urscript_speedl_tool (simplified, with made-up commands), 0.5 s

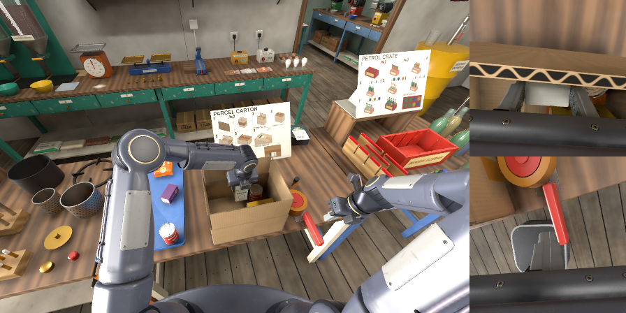R 325 620 317, -26 95 17, 96 26 0, 0. L 24 656 470, -4 98 19, 98 0 22, 52. Base. Head 0 45. Camera 1593, 0 71 71, 100 0 0

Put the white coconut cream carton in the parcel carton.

right: speedl(in_tool([0.000, 0.000, 0.000, 0.00, 0.00, 0.00]), a=5)
right: rq_move(255)
left: speedl(in_tool([-0.015, 0.000, 0.067, 0.00, 0.00, 0.00]), a=5)
left: rq_move(146)
set_base([0.000, 0.000, 0.000])
set_head([0.00, 0.00])
